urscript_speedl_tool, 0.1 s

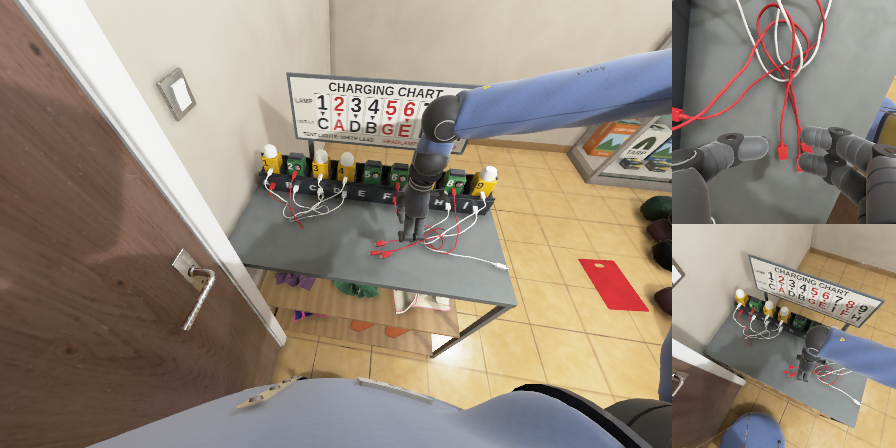R 208 622 472, -2 100 1, 4 1 -100, 32, tips 0 -28 158, 15 26 160, -15 27 160. Base. Camera 711, 0 79 62, 100 0 0

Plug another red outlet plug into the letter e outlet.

speedl(in_tool([-0.113, -0.008, 0.146, -0.03, 0.12, -0.67]), a=5)
rq_move(202)
set_thumb([0.000, 0.000, 0.000])
set_index([0.000, 0.000, 0.000])
set_middle([0.000, 0.000, 0.000])
set_base([0.000, 0.000, 0.00])
